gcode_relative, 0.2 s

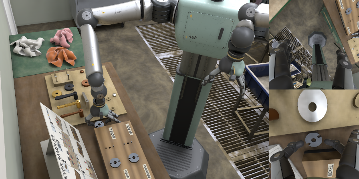R 427 -411 14, 0 -1 -100, -57 82 -1, 54, tips 0 -36 133, 23 101 131, 0 35 134, -23 102 129. L 394 116 428, 0 0 -100, 0 -100 0, 126, tips 0 76 145, 23 -74 147, 0 -74 147, -23 -74 147. Base. Camera 1307 -10 1160, -71 -18 -68, -31 95 6

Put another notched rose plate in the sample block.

T1 G91 G1 X-0.8 Y-0.3 Z-4.1 A0.0 B0.1 C0.3 S53.9
